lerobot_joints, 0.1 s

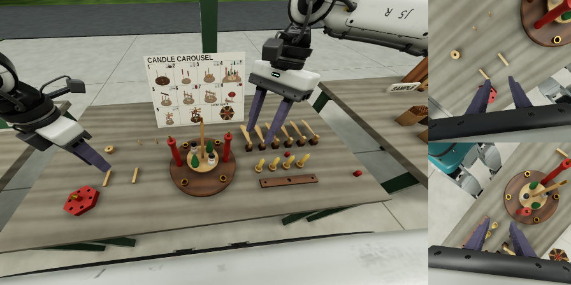R joints 109 43 -96 102 -61 93 -62, 397 -157 208, -20 14 -97, 84 52 -10, 52. L joints 119 67 -114 120 -79 87 21, 381 300 147, 0 0 -100, -49 -87 0, 46. Torso joints 297. Base. Head -6 52. Camera 145 -7 499, 62 -6 -78, -10 -100 0
{"right_j1.pos": 108.5, "right_j2.pos": 43.1, "right_j3.pos": -96.2, "right_j4.pos": 102.3, "right_j5.pos": -61.2, "right_j6.pos": 92.8, "right_j7.pos": -61.5, "right_grip.pos": 41, "left_j1.pos": 118.7, "left_j2.pos": 66.8, "left_j3.pos": -114.4, "left_j4.pos": 119.9, "left_j5.pos": -79.1, "left_j6.pos": 86.6, "left_j7.pos": 20.9, "left_grip.pos": 36, "t1.pos": 296.7, "forward.pos": 0.0, "left.pos": 0.0, "turn_left.pos": 0.0, "pan.pos": -5.6, "tilt.pos": 51.6}

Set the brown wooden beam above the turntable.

{"right_j1.pos": 109.6, "right_j2.pos": 53.2, "right_j3.pos": -99.1, "right_j4.pos": 113.3, "right_j5.pos": -67.2, "right_j6.pos": 91.3, "right_j7.pos": -50.7, "right_grip.pos": 41, "left_j1.pos": 118.7, "left_j2.pos": 66.8, "left_j3.pos": -114.4, "left_j4.pos": 120.0, "left_j5.pos": -79.2, "left_j6.pos": 86.6, "left_j7.pos": 20.9, "left_grip.pos": 36, "t1.pos": 296.6, "forward.pos": 0.0, "left.pos": 0.0, "turn_left.pos": 0.0, "pan.pos": -5.6, "tilt.pos": 51.5}
